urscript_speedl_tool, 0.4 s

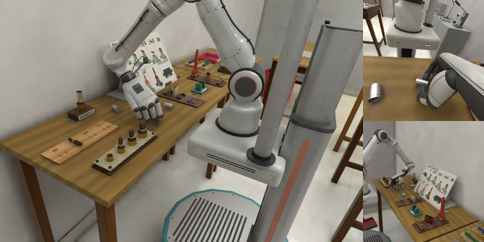R -71 526 937, 29 94 20, 57 0 -82, 3, tips 24 47 154, 26 83 156, 9 62 98, -13 57 87, -30 56 78. Base. Camera 535, 4 49 87, 100 -8 0

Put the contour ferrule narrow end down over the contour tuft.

speedl(in_tool([-0.087, 0.004, -0.102, -0.05, -0.62, -0.11]), a=5)
rq_move(255)
set_thumb([0.001, 0.007, -0.002])
set_index([0.001, -0.006, -0.002])
set_middle([0.000, 0.000, -0.013])
set_ring([0.000, 0.003, -0.012])
set_little([-0.002, 0.003, -0.009])
set_base([0.000, 0.000, 0.000])
